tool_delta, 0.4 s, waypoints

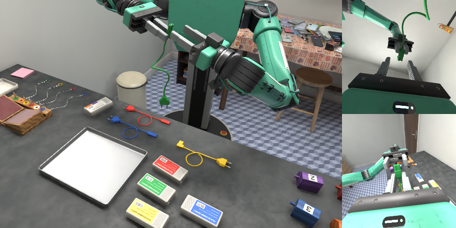R 0 274 693, 74 30 -60, -62 -2 -78, 17. L 40 258 668, -77 -26 58, -60 0 -80, 50. Camera 670, 3 63 78, 100 -5 0

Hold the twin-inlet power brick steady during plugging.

R476521440500479501483 L536497512512519518500
